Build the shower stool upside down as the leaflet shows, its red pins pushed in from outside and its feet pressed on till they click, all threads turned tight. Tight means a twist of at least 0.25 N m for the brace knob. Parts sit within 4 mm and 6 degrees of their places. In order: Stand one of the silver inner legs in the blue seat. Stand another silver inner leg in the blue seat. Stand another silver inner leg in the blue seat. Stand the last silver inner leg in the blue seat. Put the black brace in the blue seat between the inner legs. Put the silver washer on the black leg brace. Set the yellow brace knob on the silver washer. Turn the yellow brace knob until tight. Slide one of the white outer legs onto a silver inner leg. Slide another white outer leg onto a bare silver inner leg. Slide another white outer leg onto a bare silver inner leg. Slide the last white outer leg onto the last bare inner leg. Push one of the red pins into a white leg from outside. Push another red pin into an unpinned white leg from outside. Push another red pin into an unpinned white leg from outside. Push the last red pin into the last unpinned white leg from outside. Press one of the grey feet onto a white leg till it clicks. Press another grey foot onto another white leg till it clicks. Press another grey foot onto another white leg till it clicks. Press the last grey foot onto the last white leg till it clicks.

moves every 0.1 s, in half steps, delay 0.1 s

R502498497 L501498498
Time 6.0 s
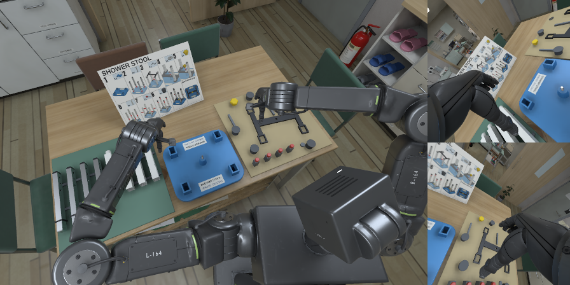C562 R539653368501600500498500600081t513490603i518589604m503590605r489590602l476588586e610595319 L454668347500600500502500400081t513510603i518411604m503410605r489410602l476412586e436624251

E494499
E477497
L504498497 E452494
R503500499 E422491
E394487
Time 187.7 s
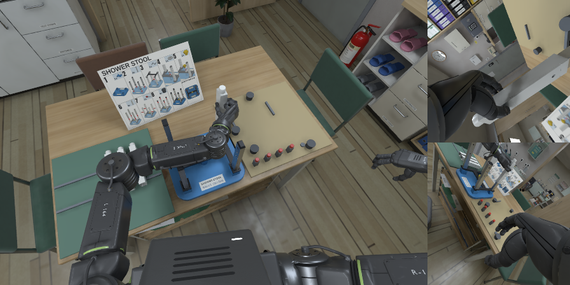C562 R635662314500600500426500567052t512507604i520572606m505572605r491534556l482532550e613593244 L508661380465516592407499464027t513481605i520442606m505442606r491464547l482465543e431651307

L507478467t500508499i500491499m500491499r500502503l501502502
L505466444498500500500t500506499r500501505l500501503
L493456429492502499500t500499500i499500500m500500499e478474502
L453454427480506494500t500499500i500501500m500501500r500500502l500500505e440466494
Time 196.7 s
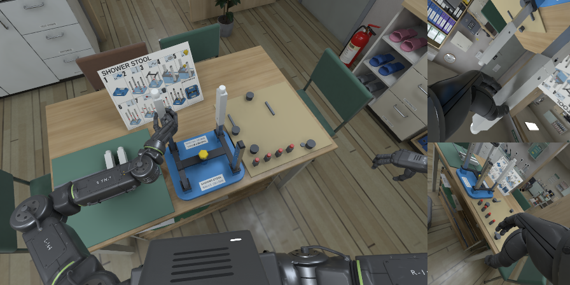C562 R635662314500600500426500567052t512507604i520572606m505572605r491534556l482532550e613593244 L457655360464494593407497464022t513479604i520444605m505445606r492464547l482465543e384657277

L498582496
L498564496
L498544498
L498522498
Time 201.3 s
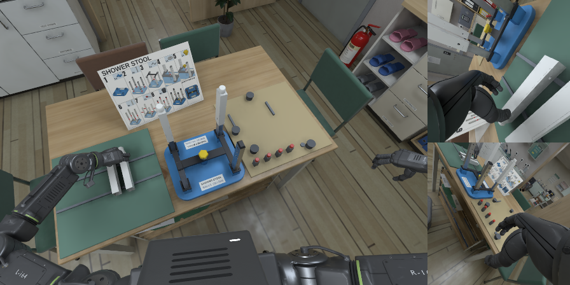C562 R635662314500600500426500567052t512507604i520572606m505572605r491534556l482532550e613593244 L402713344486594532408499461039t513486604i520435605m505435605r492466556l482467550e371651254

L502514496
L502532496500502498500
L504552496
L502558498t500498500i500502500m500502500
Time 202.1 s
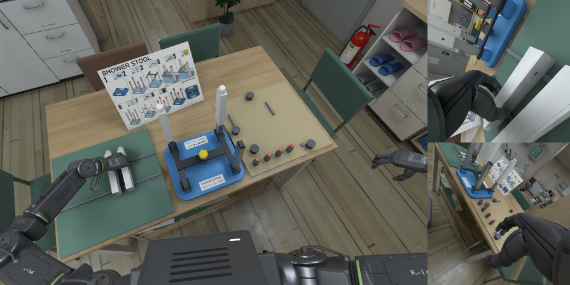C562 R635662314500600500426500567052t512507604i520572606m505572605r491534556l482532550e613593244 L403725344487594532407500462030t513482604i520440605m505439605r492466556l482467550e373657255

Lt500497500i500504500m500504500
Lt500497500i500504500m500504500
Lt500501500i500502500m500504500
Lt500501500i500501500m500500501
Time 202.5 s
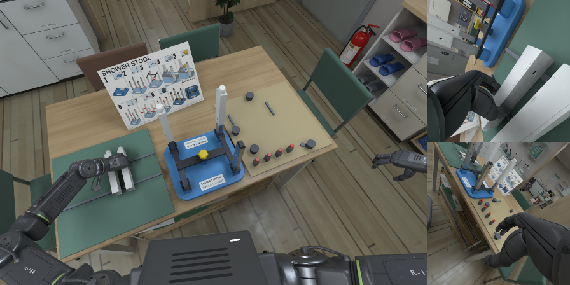C562 R635662314500600500426500567052t512507604i520572606m505572605r491534556l482532550e613593244 L403726344487594532408500462025t513481604i520443605m505443605r492466556l482467550e373657256

Lt500492498i500503499m500502499r500500499l500500499
L498494498t501483496i499507498m500506497r500500497l500500498
L500468498t502478494i499510497m500509496l501500498
L500436498t502481494l501500498
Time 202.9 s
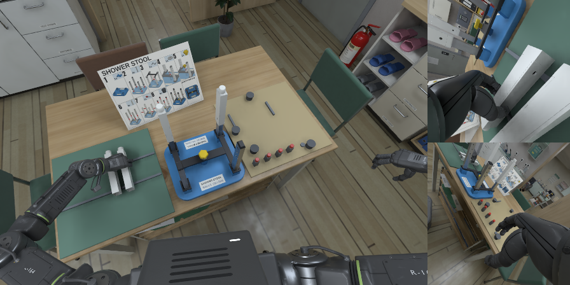C562 R635662314500600500426500567052t512507604i520572606m505572605r491534556l482532550e613593244 L403725344487594532408500462022t513479604i520444605m506444605r492466553l482467549e373657255

L504400498508500503500t502481494i499511497m499510496r500500498l501499498
L508378499514500505500r500500498
L516366498520500506500r500500498l500500498
L522362500522502506500
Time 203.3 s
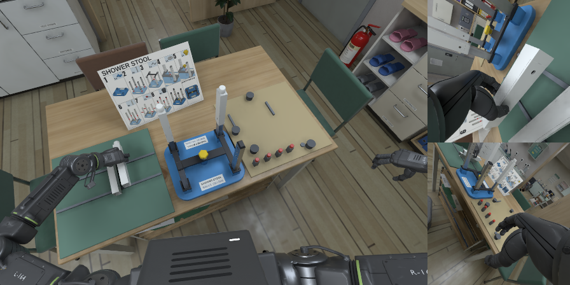C562 R635662314500600500426500567052t512507604i520572606m505572605r491534556l482532550e613593244 L404709344485592536408500462022t513479604i520444605m505444605r492466551l483466547e370651252

L530362501522502504500r500500498l500500498
L534362503522504504500
L538364502520504502500
L540366502520504502500r500499498l500499499e496472500
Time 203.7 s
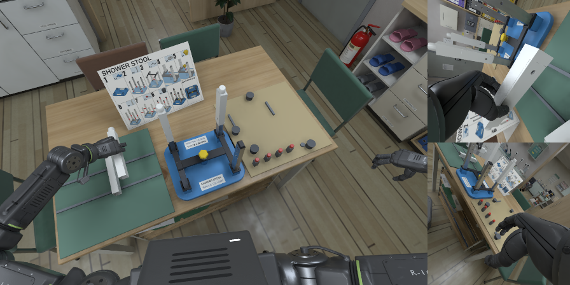C562 R635662314500600500426500567052t512507604i520572606m505572605r491534556l482532550e614593244 L410682345483585549407502463022t513479604i520444605m505444605r492466549l482466545e368643248

L544366502522506502500e497472506
L546366504524506502500
L550368503524508502500
L552372503526508503500t501481494r499499499l500499499
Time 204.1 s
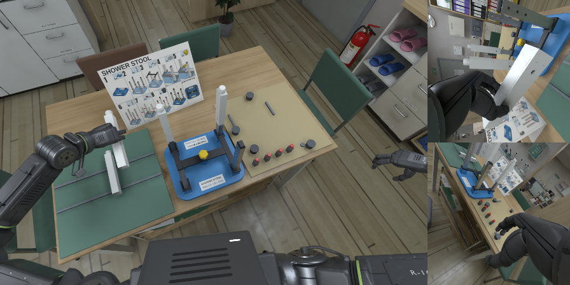C562 R635662314500600500426500567052t512507604i520572606m505572605r491534556l482532550e613593244 L418659346483578561406505467022t513479604i520444605m505444605r492465548l482466544e368638250

L556374501528510501500
L562376502532512501500
L566382500538514502500
L570390499542516504500
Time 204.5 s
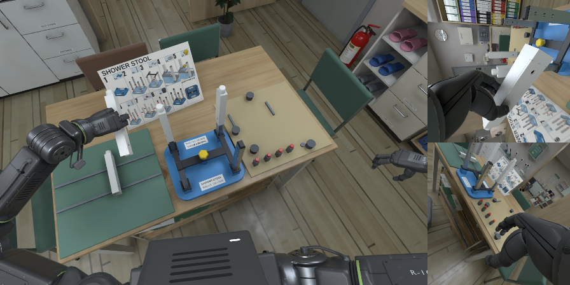C562 R635662314500600500426500567052t512507604i520572606m505572605r491534556l482532550e613593244 L428637347487565575404509475022t513479604i520444605m505444605r491464547l482465543e369637256

L575404497544518504500
L577418495546518504500
L577438493546516504500
L575454493548516505500e513508529
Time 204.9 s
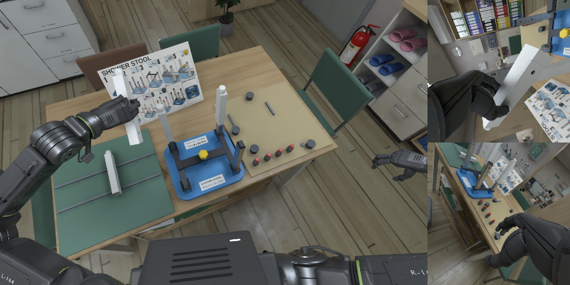C562 R635662314500600500426500567052t512507604i520572606m505572605r491534556l482532550e613593244 L442621348493543590402511487022t513479604i520444605m505444605r491464547l482465543e372636263

L577472491548514507500e513514529
L581486490547514509500
L586500486547512509500
L594514485547510509500
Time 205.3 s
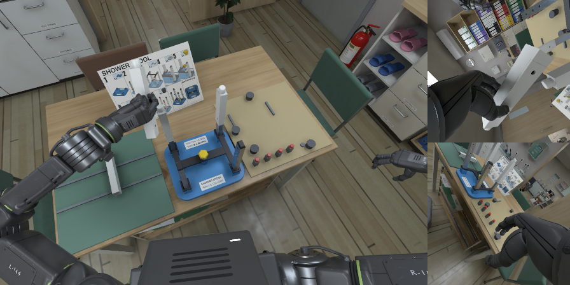C562 R635662314500600500426500567052t512507604i520572606m505572605r491534556l482532550e613593244 L456617347499516599400509498022t513479604i520444605m505444605r491464547l482465543e375640269

L602526484547504511500
L612534483547500511500
L621538480545494510500i498512496m500509497r500499500
L627540478543488510500
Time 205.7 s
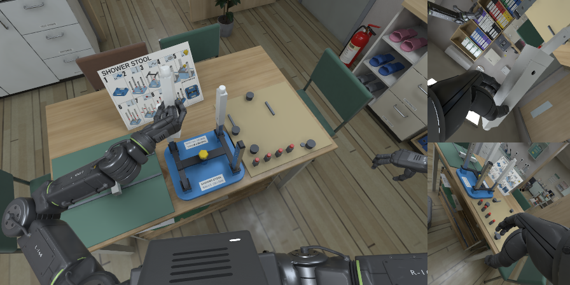C562 R635662314500600500426500567052t512507604i520572606m505572605r491534556l482532550e613593244 L472621345500493600400503501022t513479604i520444605m505444605r491464547l482465543e382650278

L633538477537482508500
L637536477531478507500
L639528477524472504500
L639524477516468504500
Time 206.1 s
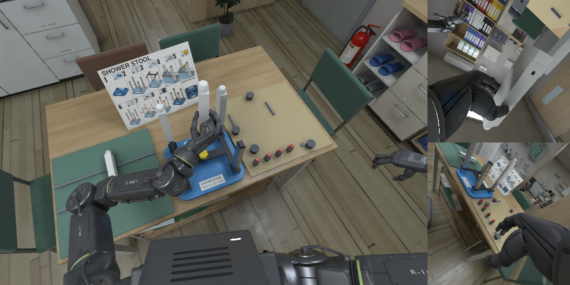C562 R635662314500600500426500567052t512507604i520572606m505572605r491534556l482532550e613593244 L495627342491472595400499490022t513479604i520445605m505444605r491464547l482465543e406668291

L637520479510466503500
L629518480506466501500e675506521
L598520485504472500500e629482519
L565522488502480500500e579470518
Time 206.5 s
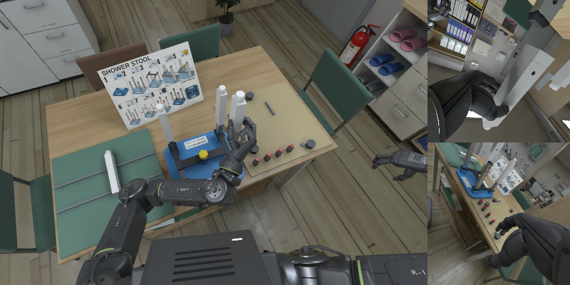C562 R635662314500600500426500567052t512507604i520572606m505572605r491534556l482532550e613593244 L520631339471466589405500469022t513479604i520445605m505444605r491464547l482465543e444675298

L531520495500488500500e537474514
L512512497e517482510
Le505490507
hold
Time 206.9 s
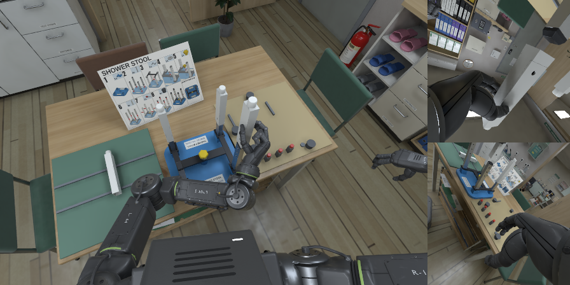C562 R635662314500600500426500567052t512507604i520572606m505572605r491534556l482532550e613593244 L524634338466466587407500464022t513479604i520445605m505444605r491464547l482465543e449672300

hold
hold
hold
L496512500506502501500
L496526500510502501500
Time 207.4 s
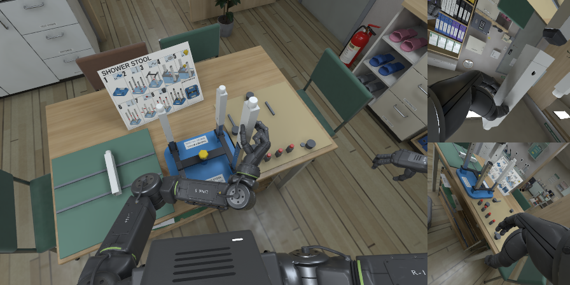C562 R635662314500600500426500567052t512507604i520572606m505572605r491534556l482532550e613593244 L524634338466466588407500464022t513479604i520445605m505444605r491464547l482465543e448672300

L496538500510502501500
L496542498e490530481
L496554498e496552463
L498568498e499574444
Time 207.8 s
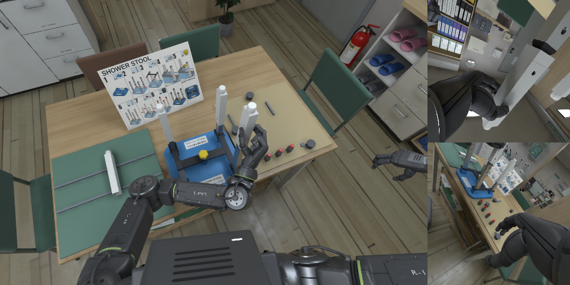C562 R635662314500600500426500567052t512507604i520572606m505572605r491534556l482532550e613593244 L524641338467462586406501465022t513479604i520445605m505444605r491464547l482465543e446677297

L498584498e499582430
L498596498e494570433
L496602498t503480494e489552449
L496600498e489534465
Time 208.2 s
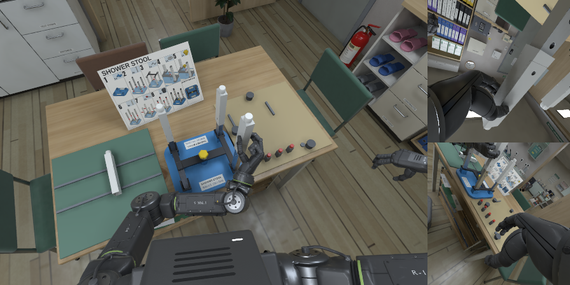C562 R635662314500600500426500567052t512507604i520572606m505572605r491534556l482532550e613593244 L524655338467462586406501465022t513479604i520445605m505444605r491464547l482465543e445689286

L498578498
L498552498
L498524498
hold
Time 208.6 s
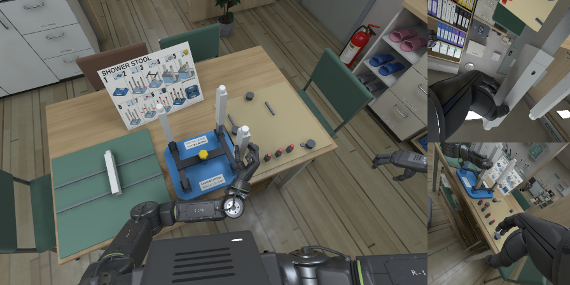C562 R635662314500600500426500567052t512507604i520572606m505572605r491534556l482532550e613593244 L524668338467461586406501465022t513479604i520445605m505444605r491464547l482465543e444692283

hold
Lt502485496i498509498m500507498
L498498498t501495499i499503499m500502499
Lt500501500i500499500m500499500
Lt500501500i501499500m500499500
Lt500501500i501498500m500498500
L498494498t500502500i500498500m500498500
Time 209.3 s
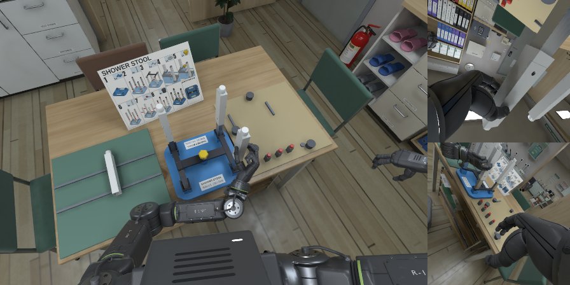C562 R635662314500600500426500567052t512507604i520572606m505572605r491534556l482532550e613593244 L524669338467461586406501465026t512481604i520443605m506442605r491464547l482465543e444692282

L501482490t501505500i500494500m500494500r500501501l500501501
L506464478t500508500i500492500m500492500r500500503l500500502
L512442463t500506500r500502505l500501503
L513424451498500498500t500503500r500501503l501503503e533502493
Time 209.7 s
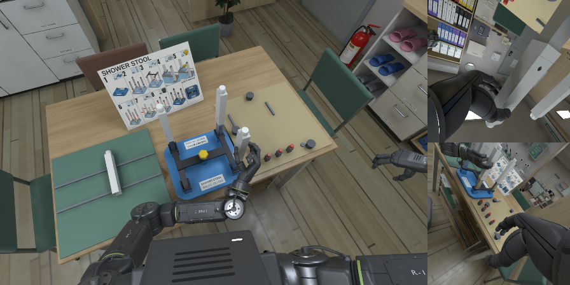C562 R635662314500600500426500567052t512507604i520572606m505572605r491534556l482532550e613593244 L525664336467462586406501465040t512488604i520435605m506435605r491465550l481465545e445692282

L506404440490502495500r500502503l501502504
L488398437483504490500t500497500i499501500m500501500r500501504l501501504
L447416451475508486500t500498500r500500502l500500502e502498502
L406448473472510481500i500501500r500500502l500500501e464520480
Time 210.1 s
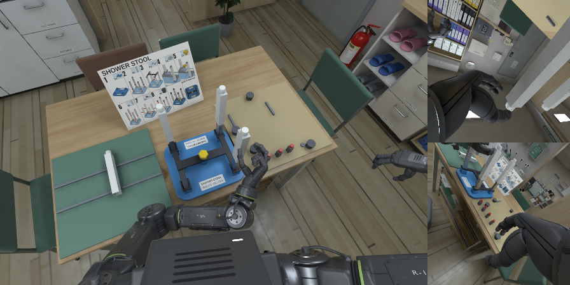C562 R635662314500600500426500567052t512507604i520572606m505572605r491534556l482532550e613593244 L524648326468471590406502467039t513486604i520435605m506434605r492466554l482467549e450693281

L375484502472510483500l500500501e425532463
L363508523473508485500
L364524535475506488500
L367530541477504488500
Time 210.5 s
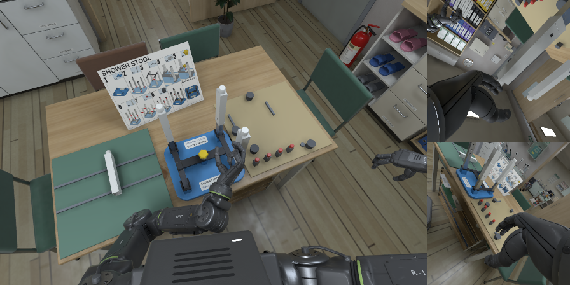C562 R635662314500600500426500567052t512507604i520572606m505572605r491534556l482532550e613593244 L502648329472490595404506472039t513486604i520435605m506435605r492466555l482467550e434697276

L369532543475502490500
L369532545475500491500
L369532545471500491500
L371532548469500491500
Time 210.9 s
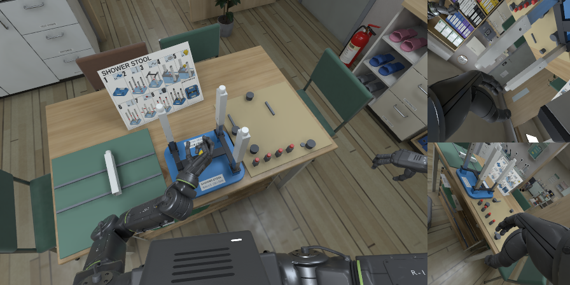C562 R635662314500600500426500567052t512507604i520572606m505572605r491534556l482532550e613593244 L480655337473506596404507473039t513486604i520435605m506435605r492466555l482467550e411693270

L371532546467500493500
L371532544465498493500
L369532541463498492500
L368534539461496492500
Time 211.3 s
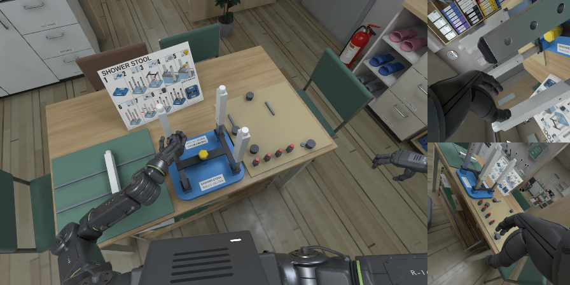C562 R635662314500600500426500567052t512507604i520572606m505572605r491534556l482532550e613593244 L458661345474527593404505472039t513486604i520435605m506435605r492466555l482467550e390681263

L366536535457496492500
L367538529455496492500
L371542522453496489500
L374546514453496487500
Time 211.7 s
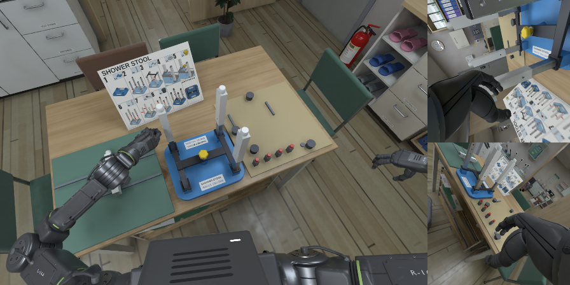C562 R635662314500600500426500567052t512507604i520572606m505572605r491534556l482532550e614593244 L436669350474551582405502469039t513486604i520435605m506435605r492466555l482467550e376665256

L379550504453494487500
L384554499453494487500
L390562491453494487500
L393568483453496485500
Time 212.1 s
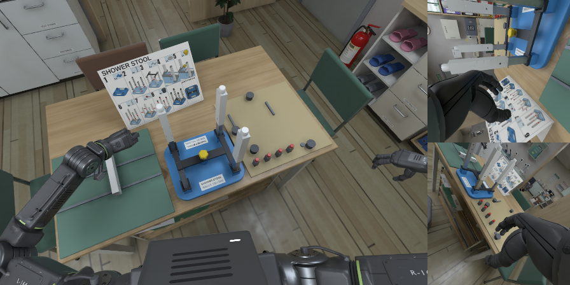C562 R635662314500600500426500567052t512507604i520572606m505572605r491534556l482532550e613593244 L415679351477574564406500466039t513486604i520435605m506435605r492466555l482467550e371655251

L398578476451496483500
L405586469453496483500
L413596465454494481500
L421600464458494482500
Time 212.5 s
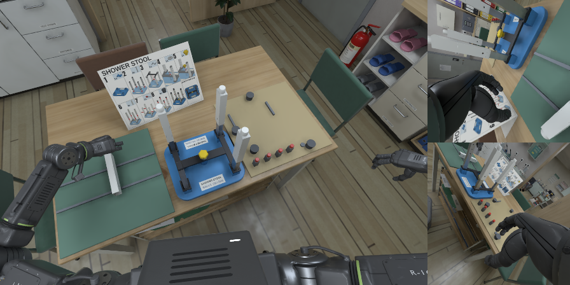C562 R635662314500600500426500567052t512507604i520572606m505572605r491534556l482532550e613593244 L399695345484590540407499464039t513486604i520435605m506435605r492466555l482467550e371655249

L437596468461496484500
L456584474467498487500
L474564481475498491500
L487542491482498494500e510510519
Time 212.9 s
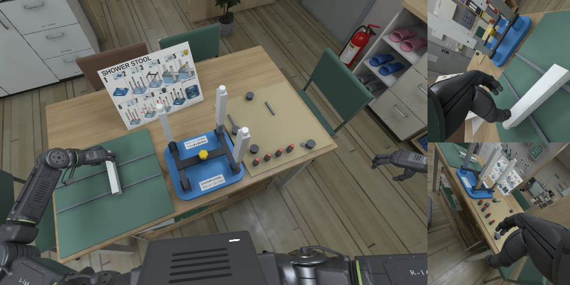C562 R635662314500600500426500567052t512507604i520572606m505572605r491534556l482532550e613593244 L390710340492598520407501462039t513486604i520435605m506435605r492466555l482467550e373660252

L494522495e505502515
L496510498496500500500e501498508
L498504498
hold
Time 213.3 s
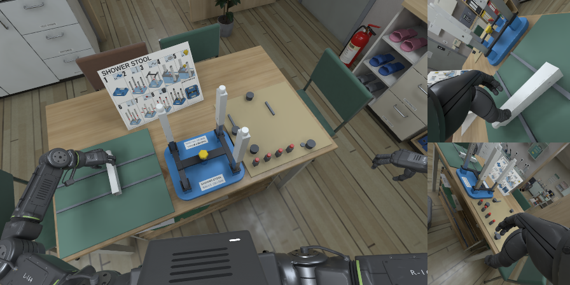C562 R635662314500600500426500567052t512507604i520572606m505572605r491534556l482532550e613593244 L389713340493599516408500462039t513486604i520435605m506435605r492466555l482467550e374660254

hold
hold
L502516496
L505532494
L507550495
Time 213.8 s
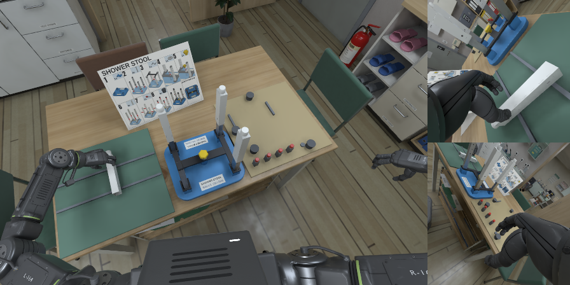C562 R635662314500600500426500567052t512507604i520572606m505572605r491534556l482532550e613593244 L389716339493599516408500462039t513486604i520435605m506435605r492466555l482467550e374661254

L504556496t500498500i500503500m500503500
L502552496t500495500i500505500m500505500
L500538496m500505500
L500522498502500500500t500496500i500505500m500505500
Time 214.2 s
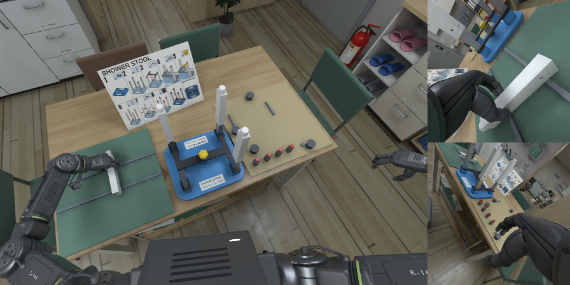C562 R635662314500600500426500567052t512507604i520572606m505572605r491534556l482532550e613593244 L390724339493599516408500462031t513483604i520439605m506439605r492466555l482467550e376665254

Lt500496500i500505500m500505500
L500504498t500496500i500505500m500505500
Lt500496500i500505500m500505500
Lt500497499i499502499m500502499
Lt501488497i499505498m499505497r500500498l500499498
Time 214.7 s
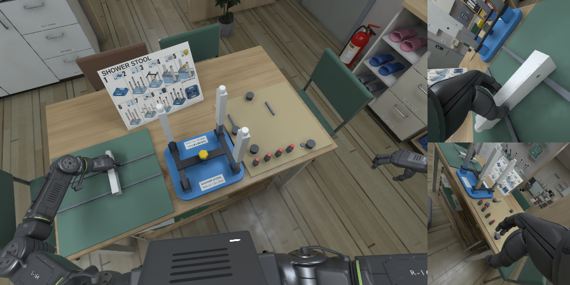C562 R635662314500600500426500567052t512507604i520572606m505572605r491534556l482532550e613593244 L390726339493598517408500462024t513481605i520444606m506444606r492466555l482467550e376666254

L498500498t502480494i499508497m499508496l501500498
L498494498t502479494i499509498m499509497r500500497l501500498
L498472498i499510498m500510497l501500498
L500448498r500500498
L500438498r500500498l500500498
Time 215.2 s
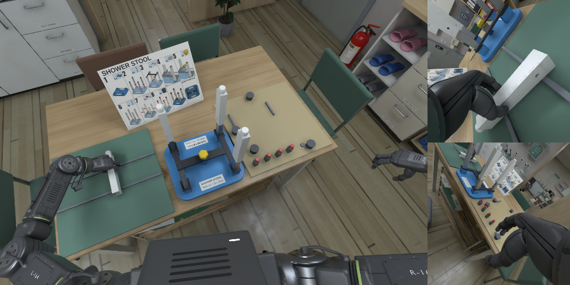C562 R635662314500600500426500567052t512507604i520572606m505572605r491534556l482532550e613593244 L390724339493598516408500462022t513479604i520444605m505444605r492466552l483467547e375664253

L500444498i498510497m499510496r500500498l500500498
L500462500
L500478500r500500498l500500498
L500490498
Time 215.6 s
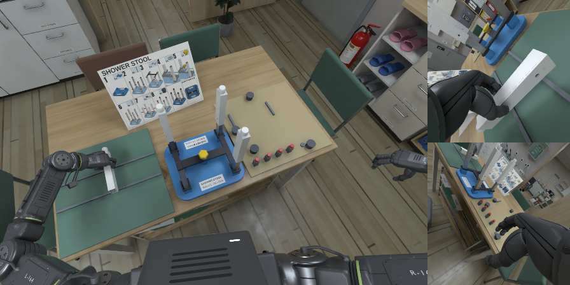C562 R635662314500600500426500567052t512507604i520572606m505572605r491534556l482532550e613593244 L390715339493598517408500462022t513479604i520444605m505444605r492467550l482467545e374661253

hold
hold
Lr500499499l500499499
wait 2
B499495506
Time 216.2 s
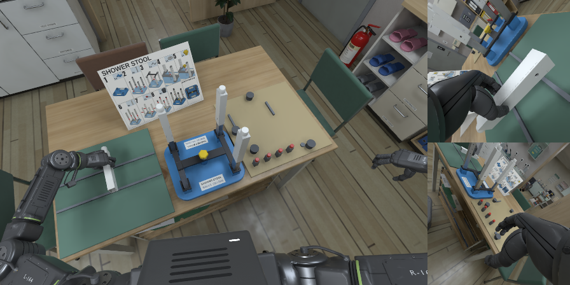C562 R635662314500600500426500567052t512507604i520572606m505572605r491534556l482532550e613593244 L390715339493598516408500462022t513479604i519444605m505444605r492466548l482466543e374661253

Lr500499499l500499500 B499487516
B498476529
B497467540
B497458550
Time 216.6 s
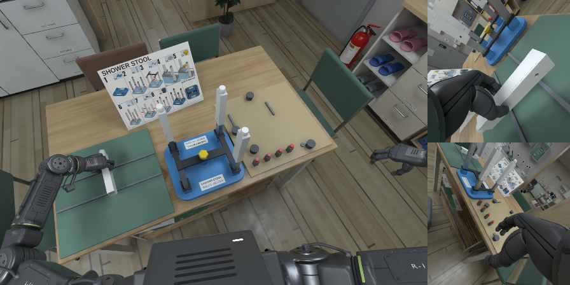C562 R635662322501600500422501563052t512507604i520572606m505572605r491534556l482532550e620593253 L389715333493598516410500456022t513479604i519444605m505444605r492465547l482465543e380661243

B497450559
B497444567
B497439574
B497435578
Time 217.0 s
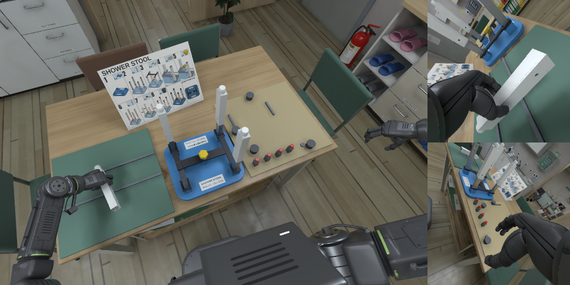C562 R637662346500600500412500548052t512507604i520572606m505572605r491534556l482532550e635593278 L393715314490598515419500441022t513479604i519444605m505444605r492465547l482465543e401661223

B497432581
B498432582
B498433581
Lt501480494r499499500 B497436577
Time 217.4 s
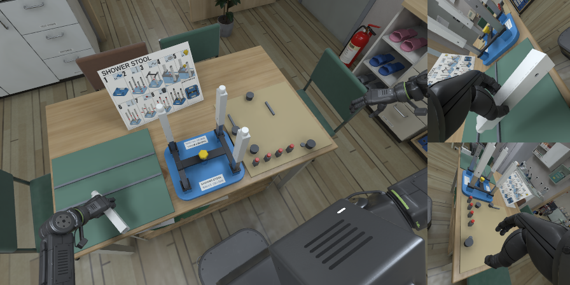C562 R633662374500600500404500529052t512507604i520572606m505572605r491534556l482532550e644593303 L401715293487598512433500426022t513479604i519444605m505444605r492465547l482465543e423661208

B497440572
B497445566
B497451559
B497459549
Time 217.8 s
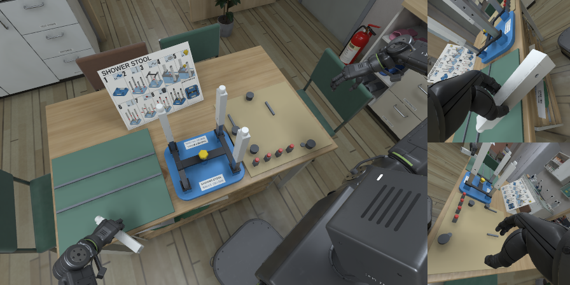C562 R623662402500600500400500508052t512507604i520572606m505572605r491534556l482532550e648593334 L414715273485598509450500413022t512479604i519444605m505444605r491464547l482465543e453661195

B498469538
B498478526
B499488514
hold
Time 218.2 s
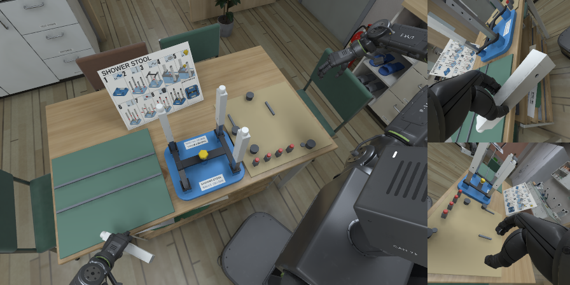C562 R615662417500600500400500496052t512507604i520572606m505572605r491534556l482532550e648593353 L423715264484598507461500408022t512479604i519444605m505444605r491464547l482465543e472661190

hold
hold
hold
hold
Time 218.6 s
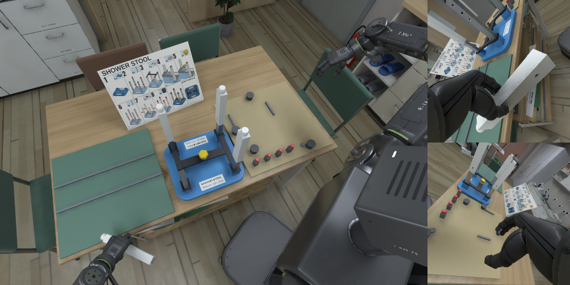C562 R614662417500600500400500496052t512507604i520572606m505572605r491534556l482532550e648593353 L422715263484598507461500408022t512479604i519444605m505444605r491464547l482465543e472661190

L504478502505504506500
L506456508512506511500
L509434524519512520500
L513422541525516526500
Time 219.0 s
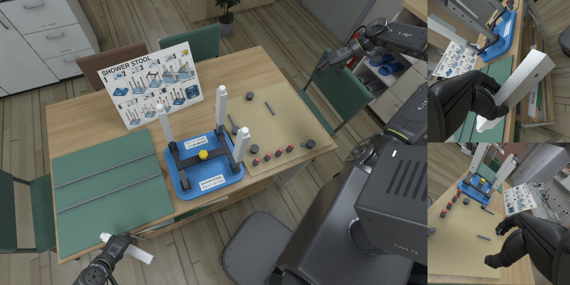C562 R614662417500600500400500496052t512507604i520572606m505572605r491534556l482532550e648593353 L423711264480597511459502409022t512479604i519444605m505444605r491464547l482465543e472659188

L517420558528522531500
L522420570531522531500
L525422573531524531500
L527420574531524531500
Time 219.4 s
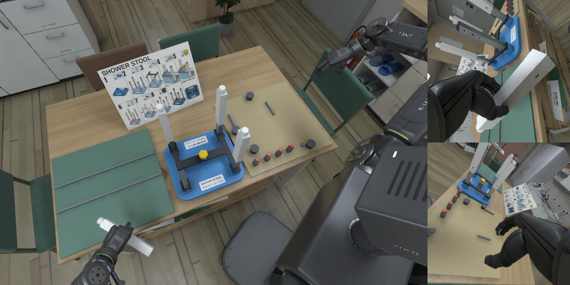C562 R614662417500600500400500496052t512507604i520572606m505572605r491534556l482532550e648593353 L425699274467591527449507414022t512479604i519444605m505444605r491464547l482465543e473658187

L530416571531524531500
L534414568533524530500
L537410563533522530500
L540408560533522530500e493502514
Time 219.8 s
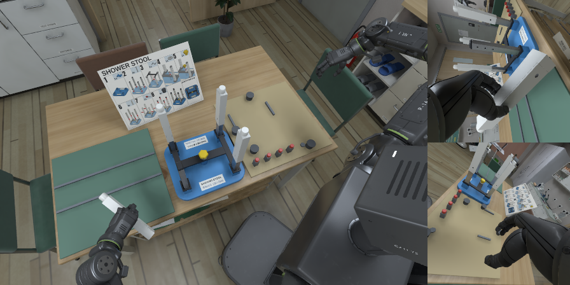C562 R614662417500600500400500496052t512507604i520572606m505572605r491534556l482532550e648593353 L430682288456574550434512426022t512479604i519444605m505444605r491464547l482465543e472660189

L543406555533522530500e493504516
L547404550533522530500e493504516
L551404546534522529500
L554404543534520529500
